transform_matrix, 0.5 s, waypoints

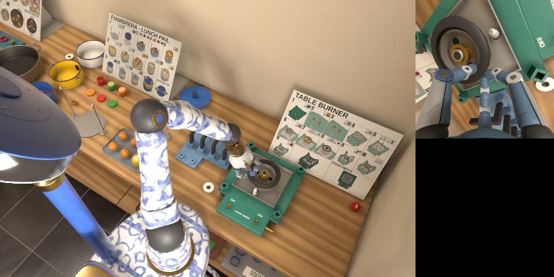R 469 -66 958, 16 -29 -94, -44 83 -33, 10, tips 0 -25 147, 5 4 143, -7 4 144. Base. Camera -162 -278 2079, 49 31 -81, 54 -84 1
matrix: -0.881 -0.443 0.164 0.469 -0.472 0.834 -0.286 -0.066 -0.010 -0.330 -0.944 0.958; gripper: 0.010; thumb: 0.000 -0.025 0.147; index: 0.005 0.004 0.143; middle: -0.007 0.004 0.144
base: 0.000 0.000 0.000

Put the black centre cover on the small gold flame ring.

matrix: -0.881 -0.443 0.164 0.469 -0.472 0.834 -0.285 -0.067 -0.010 -0.329 -0.944 0.958; gripper: 0.034; thumb: 0.000 -0.027 0.146; index: 0.020 0.011 0.146; middle: -0.021 0.011 0.146
